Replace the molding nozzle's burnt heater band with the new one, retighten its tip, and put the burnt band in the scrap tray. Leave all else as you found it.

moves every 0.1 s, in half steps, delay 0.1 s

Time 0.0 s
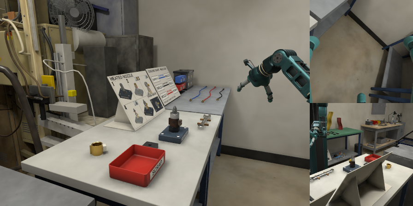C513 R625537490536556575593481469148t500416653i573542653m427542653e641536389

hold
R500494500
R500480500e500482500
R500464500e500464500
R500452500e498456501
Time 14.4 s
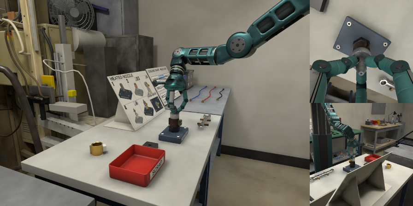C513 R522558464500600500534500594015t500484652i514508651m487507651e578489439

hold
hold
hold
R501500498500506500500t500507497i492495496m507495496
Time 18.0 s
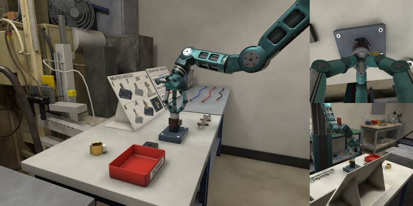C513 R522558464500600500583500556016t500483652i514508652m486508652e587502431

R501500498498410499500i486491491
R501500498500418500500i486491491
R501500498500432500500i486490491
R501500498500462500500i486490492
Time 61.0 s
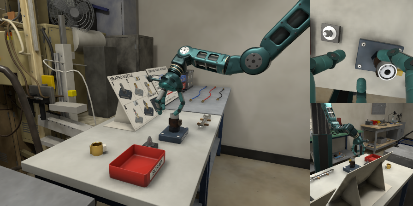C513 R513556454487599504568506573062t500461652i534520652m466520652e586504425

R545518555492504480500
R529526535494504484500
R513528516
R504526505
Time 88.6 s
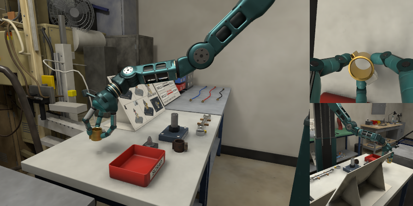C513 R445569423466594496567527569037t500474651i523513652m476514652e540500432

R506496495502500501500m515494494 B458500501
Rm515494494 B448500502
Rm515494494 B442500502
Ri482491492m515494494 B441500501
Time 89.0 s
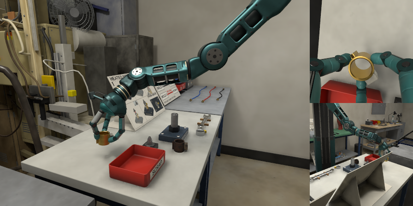C513 R457569413466594497567527569037t500474651i523513652m476514652e552500421

Ri482491492m515495494 B445500500
Ri482491492m515495494 B453500500
Ri482491492m515495494 B465500500
Ri482491492m515495494 B480500500
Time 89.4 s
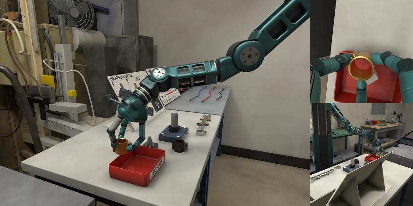C513 R474568395466594497567527569037t500474651i523513652m476514652e569500404

Ri482491492m515495494
Ri482491492m515495494
Ri482491492m515495494
Ri482491492m515495494
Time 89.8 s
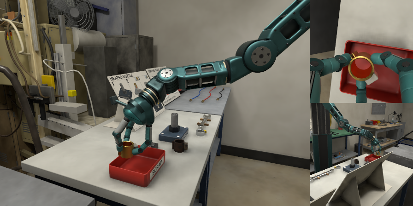C513 R478568391466594497567527570037t500474651i523513652m476514652e572500400

Ri482491492m515495494
Ri482491492m515495494
Ri482491492m515495494
Ri482491492m515495494
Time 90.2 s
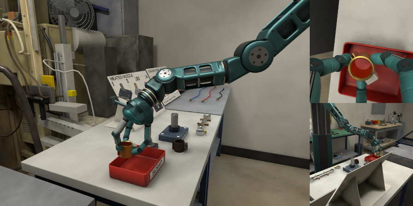C513 R478568392466594497567527569037t500474651i523513652m476514652e572500401

Ri482491492m515496494
Ri482491492m515496494
Ri482491492m515496494
Ri482491492m515496494
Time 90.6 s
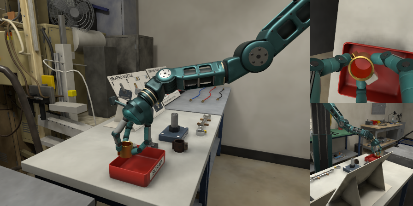C513 R477569393466594497567527569037t500474651i523513652m476514651e572500401

R503492502i482491492m515496494
R504480508500504500500i481491492m515496494
R514470522501508503500i481491492m515496494
R528466541501514506500i481491492m516496494
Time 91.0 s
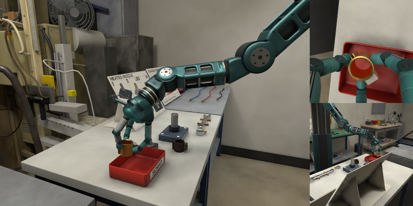C513 R478567393466594497568527569037t500474651i523513652m476514651e573501401

R543468561500522507500i482491492m516496494
R551468577499526509500i482491492m516496494
R556472585500528507500i482491492m516496494
R556474587498528506500i481491492m516496494
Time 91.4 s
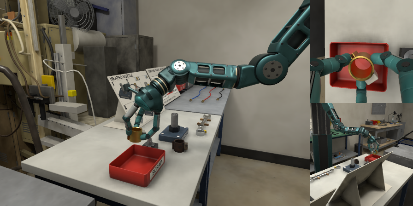C513 R486560405461592502575531558037t500474651i523513652m476514651e587510403

R555478589498528503500i481491492m516496494
R555482589498528503500i481491492m516496494
R555484589497528501500i482491492m516496494
R556486587497528498500i482491492m516496494
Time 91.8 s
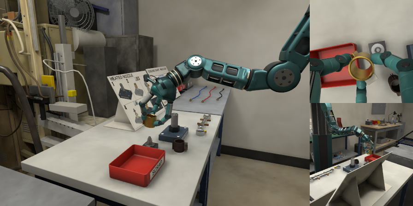C513 R497555425459591509584535541037t500474651i523513652m476514651e599516406

R555486589497530493500i481491492m516496494
R555490589496530492500i481491491m516497494
R553492588495528489500i482491492m516497494
R553496588496528488500i482491492m516497494
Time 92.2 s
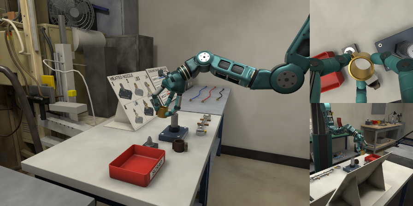C513 R509552444464592514592533521037t500474651i523513652m476514651e604517409

R550498583496526488500i481491491m516497494
R543504568498522489500i481491491m516497494
R529504547498516492500i481491491m516497494
R512502521i482491492m516497494
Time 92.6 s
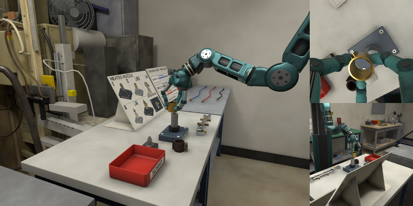C513 R520552462475595517597525502037t500474651i523513652m476514651e604516414

Ri482491492m516497494
Ri482491492m516497494
Ri481491491m516497494
Ri481491491m516497494
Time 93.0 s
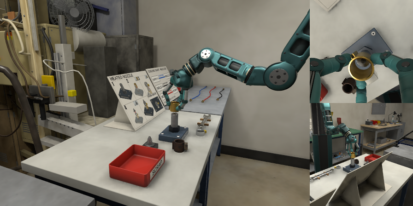C513 R522553464477596517597523499037t500474651i523513652m476514651e604516415

Ri482491491m516497494
R501508498i482491492m516497494
R501516498i482491492m516497494
R501524498501500498500t500510496i482492492m516497494
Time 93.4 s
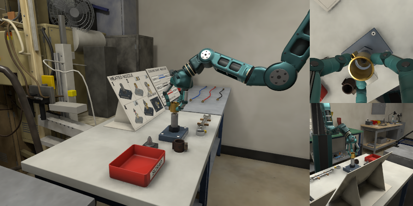C513 R522554464477596518597523499037t500474651i523513652m476514651e604516415

R501528498i482492492m516497494
R501530498i482492492m516497494
R500532500i482492492m516497494
R500530500i482492492m516497494
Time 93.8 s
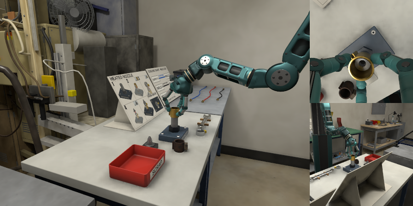C513 R522560464478596518597523499037t500474651i523513652m476514651e605516414

R502530501i482492492m516497494
R502530501i482492492m516497494
R500530500i481491492m516498495
R500524500i481491492m516498495
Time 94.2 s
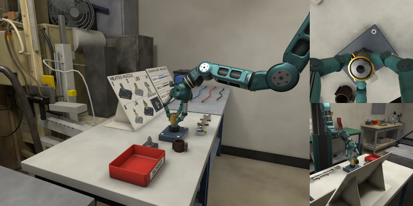C513 R522567464478596518597523499037t500474651i523513652m476514651e605517414

R500518500i482492492m516498494
R502512501i481491491m516498494
Ri481491491m516498494
Ri481491491m516498494
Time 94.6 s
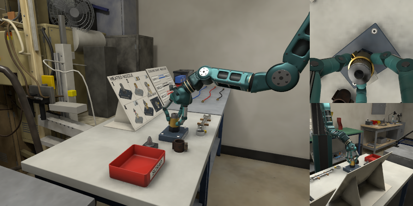C513 R522571464478596518597523499037t500474651i523513652m476514652e605517414

Ri482492492m516498494
Ri482492492m516498494
Ri482492492m516498495
Rt500506498i489495496m509499497
Rt500501500i499499500m501500500
Rt500499500i501500500m499500500
R500500500t500498500i501501500m499501500
Rt500498500i501501500m498501500
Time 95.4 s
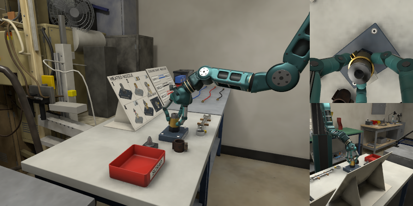C513 R522570464478596518597523499041t500472652i525514653m475515652e605517414

Rt500498500i502501500m498501500
Rt500493500i506503500m494503500
Rt500492500
hold
Rt500499501
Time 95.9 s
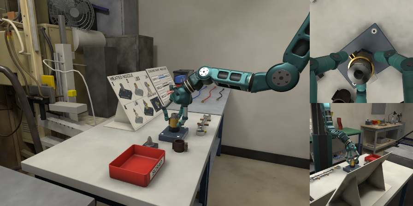C513 R522570464478596518597523499054t500464652i530517653m469518652e605517414

hold
Rt500501500
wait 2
R500482500t500496500i503502500m497502501
R500462500
R504444501503498502500m498501500
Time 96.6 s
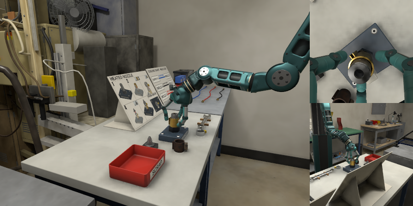C513 R522569464478596518597523499056t500463652i531518653m468518652e605517414

R512438501505494503500
R534454504512486508500
R555478509518478510500
R572504511520472506500
